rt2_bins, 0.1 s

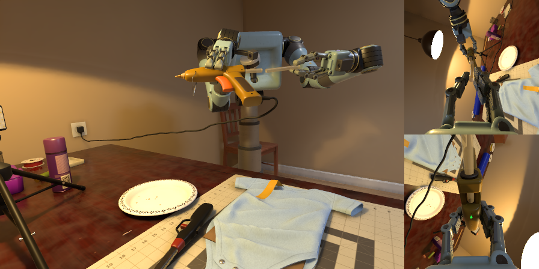R 650 -317 1094, 75 -38 -54, 57 -4 82, 34. L 638 -74 1105, 3 -100 -6, -27 5 -96, 9. Camera 1250 -423 1044, -98 11 -19, 12 99 -5

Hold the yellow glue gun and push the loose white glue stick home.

0 128 128 128 128 128 128 254 128 128 128 128 128 128 255
